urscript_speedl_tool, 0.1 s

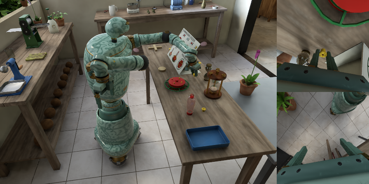R -198 603 781, 0 100 0, 41 0 91, 110. L 415 796 1320, 29 94 19, -56 0 83, 23. Base. Camera 845, -3 58 81, 100 5 0

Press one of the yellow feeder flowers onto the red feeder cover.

speedl(in_tool([0.000, 0.000, 0.000, 0.00, 0.00, 0.00]), a=5) # right
rq_move(0) # right
speedl(in_tool([0.130, 0.042, -0.174, 0.00, 0.00, 0.00]), a=5) # left
rq_move(255) # left
set_base([0.000, 0.000, 0.00])
